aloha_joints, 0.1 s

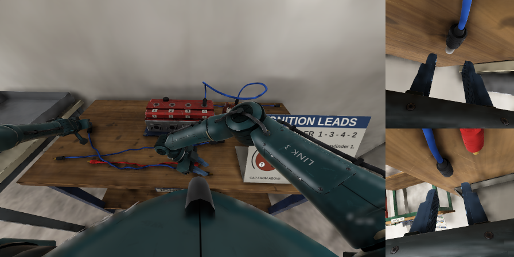R joints 80 -18 -128 63 98 -105 1, 366 -38 51, -12 -76 -64, 99 -16 0, 32. L joints 76 55 -125 47 46 -8 -100, 602 633 54, 68 35 -64, -44 90 2, 36. Torso joints 444. Base. Head 2 47. Camera 109 3 573, 69 3 -73, 4 -100 0
[1.334, 0.963, -2.190, 0.813, 0.797, -0.146, -1.750, 0.32, 1.396, -0.309, -2.240, 1.099, 1.710, -1.826, 0.009, 0.29, 0.444, 0.000, 0.000, 0.000, 0.039, 0.812]

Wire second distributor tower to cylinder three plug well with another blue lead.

[1.268, 0.903, -2.201, 0.705, 0.831, -0.086, -1.737, 0.32, 1.325, -0.297, -2.222, 1.091, 1.596, -1.830, -0.018, 0.29, 0.445, 0.000, 0.000, 0.000, 0.040, 0.812]
